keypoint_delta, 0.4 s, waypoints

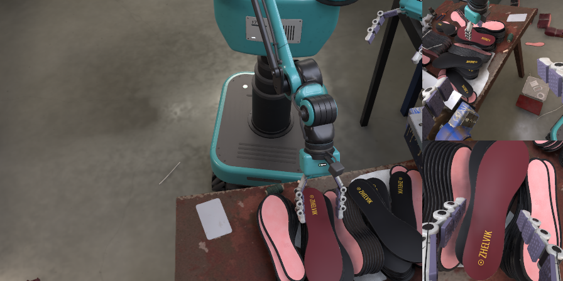R 187 1115 566, 3 81 -58, -99 -3 -10, 77. L 380 936 912, -56 50 -66, -72 10 69, 116. Camera 1219, -5 81 58, 100 7 0

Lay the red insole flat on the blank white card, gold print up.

R503525481497500497496499498 L500500500500500501500499501
